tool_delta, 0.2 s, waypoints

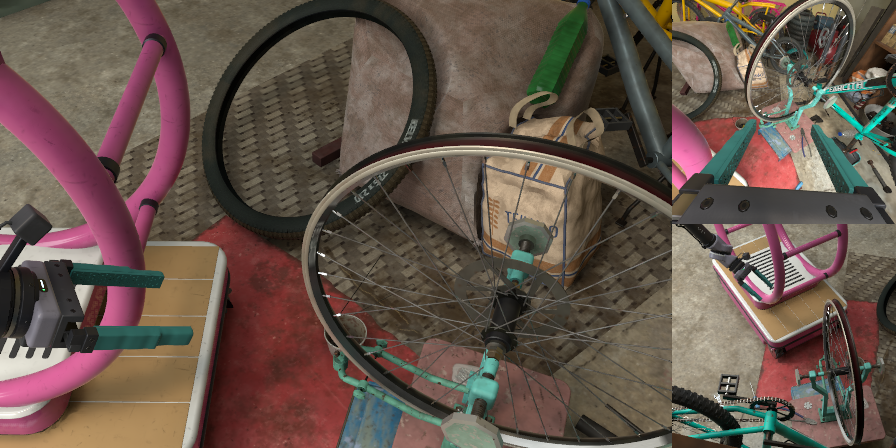R -179 542 419, 75 54 39, 50 -7 -86, 80. Camera 1203, 0 71 71, 100 0 0

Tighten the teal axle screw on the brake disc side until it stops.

R538487521516489499500
